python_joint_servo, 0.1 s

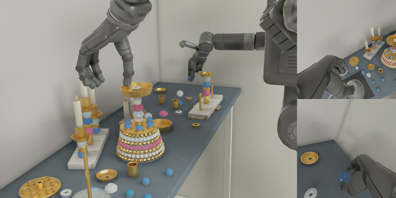R joints 17 60 -18 88 28 -68 79, 478 -550 69, 18 9 -98, 48 -88 1, 17, tips 15 24 124, 15 67 125, 7 45 63, -10 42 56, -22 42 51. L joints 48 117 -42 120 113 -49 13, 327 433 337, 0 -20 -98, -100 0 0, 47, tips 15 -16 124, 21 -78 126, 4 -78 125, -12 -78 122, -27 -80 109. Torso joints 365. Base. Camera -25 1019 518, 40 -86 -32, -91 -41 -5
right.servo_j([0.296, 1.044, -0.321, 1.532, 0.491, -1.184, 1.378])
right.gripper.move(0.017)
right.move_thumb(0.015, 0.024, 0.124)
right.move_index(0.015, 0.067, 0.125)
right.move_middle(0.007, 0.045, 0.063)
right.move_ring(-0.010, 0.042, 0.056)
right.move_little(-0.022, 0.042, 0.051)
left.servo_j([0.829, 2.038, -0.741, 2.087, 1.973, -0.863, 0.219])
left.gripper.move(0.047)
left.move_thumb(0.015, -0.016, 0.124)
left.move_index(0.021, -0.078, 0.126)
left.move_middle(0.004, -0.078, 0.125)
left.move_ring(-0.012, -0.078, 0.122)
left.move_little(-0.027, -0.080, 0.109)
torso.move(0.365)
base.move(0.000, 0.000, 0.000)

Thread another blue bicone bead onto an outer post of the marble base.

right.servo_j([0.096, 1.174, -0.220, 1.763, 0.548, -1.229, 1.506])
right.gripper.move(0.002)
right.move_thumb(0.016, 0.037, 0.121)
right.move_index(0.017, 0.054, 0.122)
right.move_middle(0.007, 0.045, 0.064)
right.move_ring(-0.010, 0.042, 0.057)
right.move_little(-0.022, 0.042, 0.050)
left.servo_j([0.829, 2.038, -0.743, 2.088, 1.971, -0.860, 0.219])
left.gripper.move(0.048)
left.move_thumb(0.015, -0.015, 0.124)
